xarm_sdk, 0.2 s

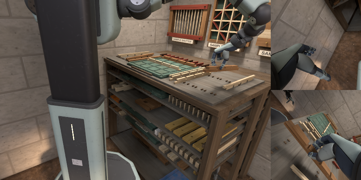R 153 -576 948, 0 0 -100, 66 75 0, 13, tips 13 25 105, 20 51 105, 5 50 106, -8 36 47. L 157 258 490, 7 3 -100, -90 -42 -7, 81, tips 13 10 103, 18 -89 104, 3 -89 105, -11 -90 102. Base. Camera -660 -329 1150, 90 15 -40, 18 -98 3
right.set_servo_cartesian([153.0, -576.0, 947.7, -179.8, -0.1, 139.0])
right.set_gripper_position(133)
right.move_thumb(13.2, 25.4, 104.6)
right.move_index(19.6, 51.0, 104.8)
right.move_middle(5.0, 50.4, 105.8)
right.move_ring(-8.1, 35.8, 46.8)
left.set_servo_cartesian([157.4, 257.5, 490.3, -175.8, 0.2, -65.1])
left.set_gripper_position(850)
left.move_thumb(12.6, 10.3, 103.3)
left.move_index(17.8, -89.0, 104.3)
left.move_middle(3.4, -89.5, 105.3)
left.move_ring(-10.6, -90.1, 102.1)
base.move(0.0, 0.0, 0.0)

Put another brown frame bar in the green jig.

right.set_servo_cartesian([151.0, -576.7, 947.7, -179.9, 0.0, 139.0])
right.set_gripper_position(0)
right.move_thumb(14.8, 45.3, 97.1)
right.move_index(18.2, 42.5, 101.8)
right.move_middle(4.9, 38.6, 100.5)
right.move_ring(-8.1, 35.9, 46.7)
left.set_servo_cartesian([155.9, 257.2, 490.8, -175.7, 0.2, -65.1])
base.move(-26.4, -7.9, 4.9)
